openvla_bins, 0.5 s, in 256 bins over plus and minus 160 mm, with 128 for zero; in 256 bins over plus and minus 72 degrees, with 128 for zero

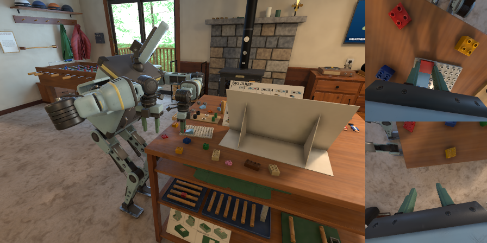R -144 36 842, 1 90 43, 96 12 -27, 50. L 3 46 1101, 1 90 43, 23 -42 88, 31. Base. Camera 540, 0 -90 -43

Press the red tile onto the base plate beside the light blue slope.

128 128 128 128 128 128 116 128 122 125 128 128 128 1 128 128 128
